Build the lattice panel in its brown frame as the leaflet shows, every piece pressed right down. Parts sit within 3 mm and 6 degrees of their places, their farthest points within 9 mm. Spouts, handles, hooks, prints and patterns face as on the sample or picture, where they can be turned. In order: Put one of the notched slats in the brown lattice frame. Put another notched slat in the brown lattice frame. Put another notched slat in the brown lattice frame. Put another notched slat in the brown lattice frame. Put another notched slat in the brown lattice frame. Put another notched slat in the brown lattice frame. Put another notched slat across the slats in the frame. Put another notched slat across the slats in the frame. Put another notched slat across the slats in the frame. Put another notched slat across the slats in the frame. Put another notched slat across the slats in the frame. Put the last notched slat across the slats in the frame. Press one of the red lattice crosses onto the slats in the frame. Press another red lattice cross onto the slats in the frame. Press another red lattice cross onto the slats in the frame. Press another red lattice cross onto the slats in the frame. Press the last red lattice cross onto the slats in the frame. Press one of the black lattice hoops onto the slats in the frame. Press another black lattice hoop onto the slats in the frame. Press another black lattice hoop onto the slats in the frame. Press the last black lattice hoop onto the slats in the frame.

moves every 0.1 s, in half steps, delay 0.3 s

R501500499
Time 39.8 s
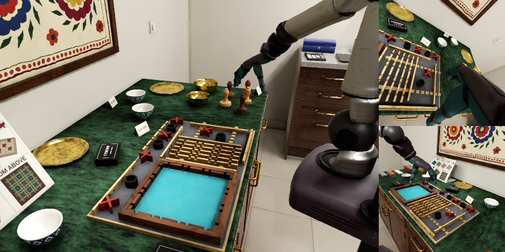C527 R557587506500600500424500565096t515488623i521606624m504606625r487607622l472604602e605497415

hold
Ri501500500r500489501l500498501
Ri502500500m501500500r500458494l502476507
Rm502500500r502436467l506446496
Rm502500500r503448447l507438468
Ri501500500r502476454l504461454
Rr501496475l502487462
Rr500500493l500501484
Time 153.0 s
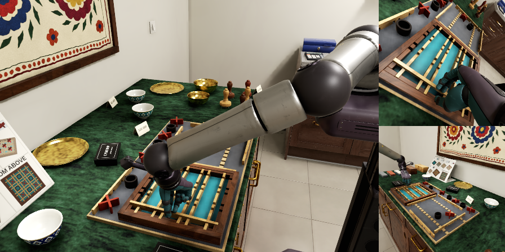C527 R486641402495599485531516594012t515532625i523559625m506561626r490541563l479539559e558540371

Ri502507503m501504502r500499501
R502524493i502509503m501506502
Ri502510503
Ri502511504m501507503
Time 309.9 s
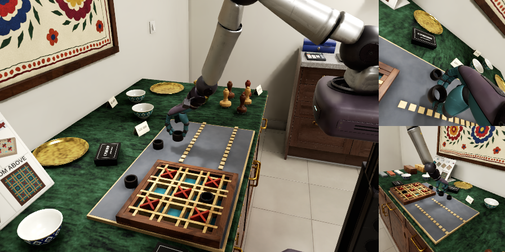C527 R489630498500600500412500547038t515519624i524572625m506572625r490542556l478542551e539499458

R531500371
R531500371
R529504378e523508368
R527508390e525516378
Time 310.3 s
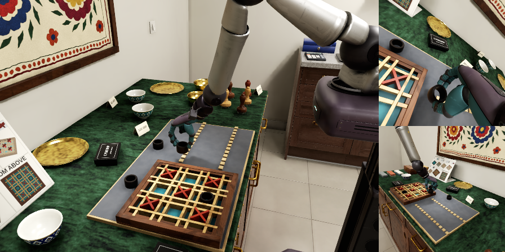C527 R494630473500600500412500547038t515519624i524572625m506572625r490542556l478542551e537498435

R522520411e521524401
R517528432
R513532459
R507528478
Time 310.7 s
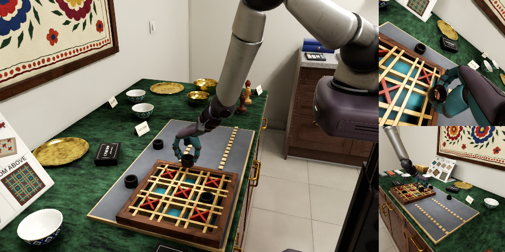C527 R498631453500600500412500547038t515519624i524572625m506572625r490542556l478542551e540499413

R504518492
hold
hold
hold
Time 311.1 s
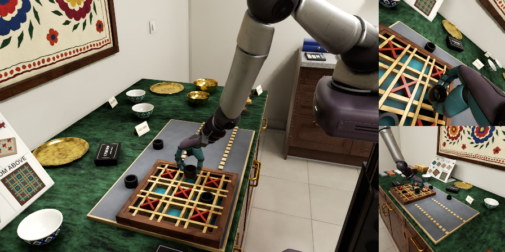C527 R500636445500600500412500547038t515519624i524572625m506572625r490542556l478542551e541504403

hold
hold
R503498503
R504498505
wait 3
R502504499
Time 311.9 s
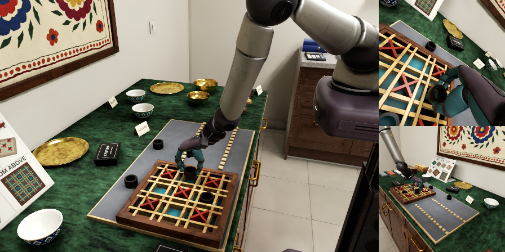C527 R500637445500600500412500547038t515519624i524572625m506572625r490542556l478542551e541505403

R502508499
R502514499
R503514501
R503518501t500520495m500490498r500501500
R503522501
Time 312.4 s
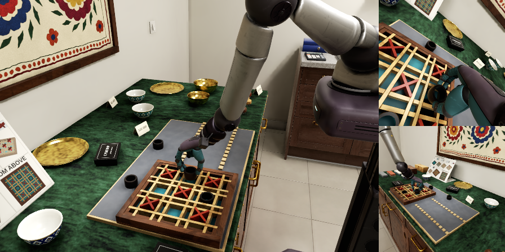C527 R500637446500600500412500547038t515519624i524572625m506572625r490542556l478542551e541505403

R503526501
R503530501
R503526501
hold
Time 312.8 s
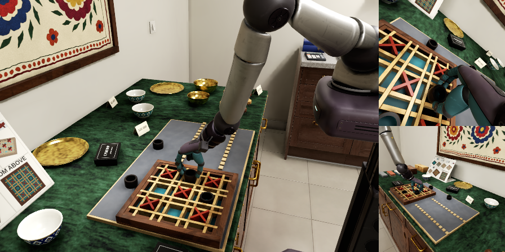C527 R500640445500600500412500547038t515519624i524572625m507572626r490543556l478542551e540508403

Rt502521496m499490497
hold
hold
R505504502t501511498i499495499m500495498
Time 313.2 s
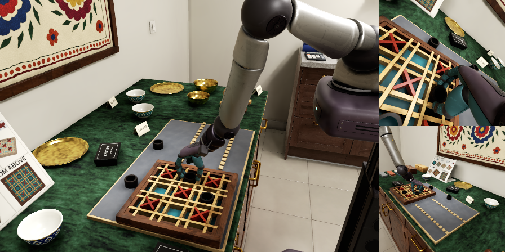C527 R500643445500600500412500547038t515519624i524572625m507572625r490543556l478542551e539511403

R505500502t500501500i500501500m501500500
R505496502t500498500i500502500m501502500
R504490500t500496500i500504500m500504500
R504476500t500495500i500506500m500508500r500499502l500499501
R504464500i500506500r500500504l500500503
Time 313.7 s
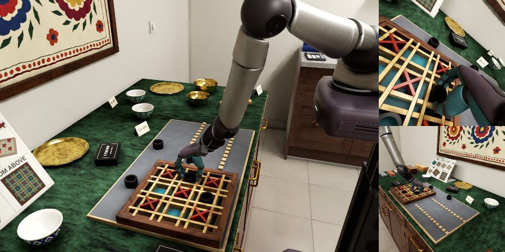C527 R500643445500600500412500547038t515518624i524572625m506572625r490543556l478542551e539511403

R503468501t500499500m500504500r500499504l500499504
Ri499501500r500497504l501497504
Rm500499500r500497504l501498505
Rr500498504
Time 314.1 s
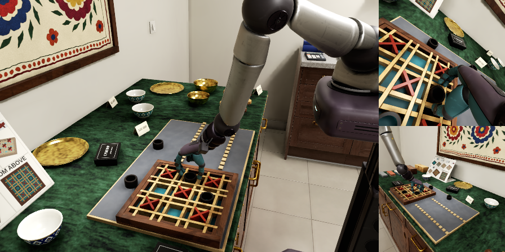C527 R500640445500600500412500547050t515513624i524578625m507579625r490542558l478541552e540508403

Rr500500502
Rr500500502l500500502
Rt500512500i500489500m500488500r500501502
R503502501i500488500
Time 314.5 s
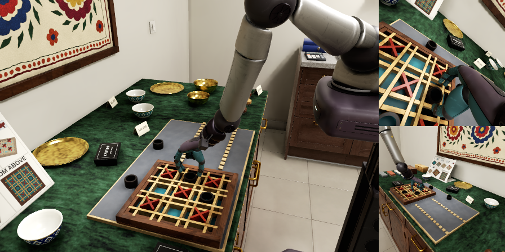C527 R500638445500600500412500547051t515514624i523579625m507580625r490539563l479539558e540506403

Rt500512500i500489500m500489500
R503504501t501504499i500498499m500498499
Rt502518495i499492498m499491497r500500498l501500498
R503502501t500501500i500499500m500498500r499500500l501500500
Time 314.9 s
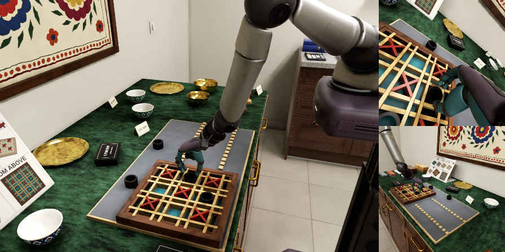C527 R500638445500600500412500547031t515523624i524569625m507569625r490540566l478539560e540506403

R503506501t501513497i499492499m500492498r500500498l500500498
R503516501t499492502i501504501m500503501r500500501l500500501
R503526501t499494502i501502501m500503501
R501532502i501504501m500505502
